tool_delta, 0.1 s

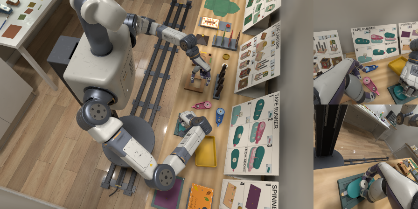R 152 1093 430, 1 100 1, -45 0 89, 20, tips 15 30 124, 24 65 125, 6 65 125, -10 42 56, -22 42 51. L 235 944 619, -12 83 -55, -97 3 26, 43, tips 15 -7 124, 15 -86 126, 6 -44 75, -10 -40 66, -21 -39 60. Base. Camera 1942, 0 89 45, 100 0 0

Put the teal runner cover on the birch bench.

R500500497500501496485t500512497i499492498m500495499r500500500l500500500 L501500500t500500500i500500499m500499500r500500500l500500500 B500500500
